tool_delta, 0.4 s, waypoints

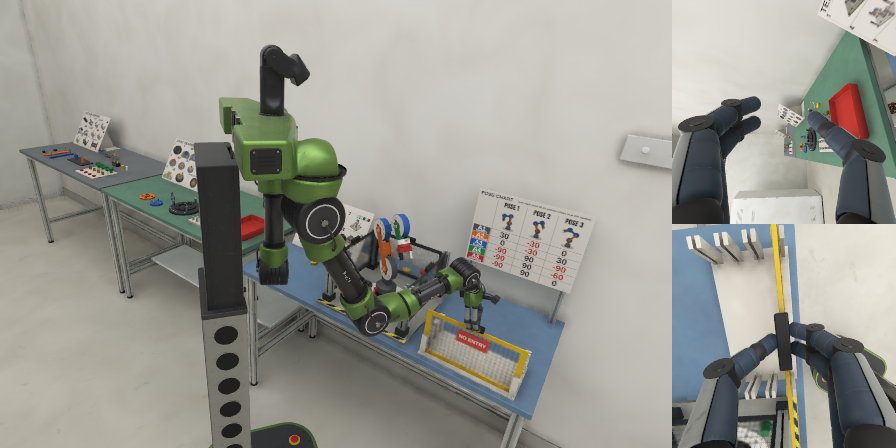R 524 854 1116, 21 97 -15, -59 0 -81, 9, tips 0 -13 145, 12 12 146, -12 12 147. L -223 667 1729, -11 7 99, 1 100 -7, 49, tips 0 34 146, 12 -33 146, -12 -32 146. Base. Camera 1842, 3 41 91, 100 -6 0

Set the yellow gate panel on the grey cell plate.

R507500471500500500491t500531480i500475487m500473485 L500500500500500500499t500500500i500500500m500500500 B500500500
